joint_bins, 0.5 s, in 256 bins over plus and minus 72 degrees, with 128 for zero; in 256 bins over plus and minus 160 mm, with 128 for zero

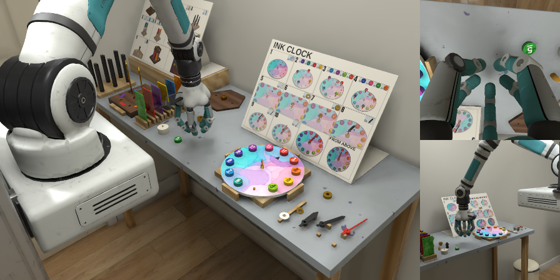R joints -34 51 98 -1 31 -7, 515 300 73, 0 -1 -100, 74 67 0, 30, tips 0 -23 147, 22 -7 146, 14 19 146, -13 18 147, -22 -7 147. Torso joints 812. Base. Camera -62 -584 721, 48 68 -55, 79 -61 -7

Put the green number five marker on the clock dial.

116 137 118 128 129 141 49 128 128 128 128 128 128 128 128 128 128 128 128 128 128 128 128 128 128 128
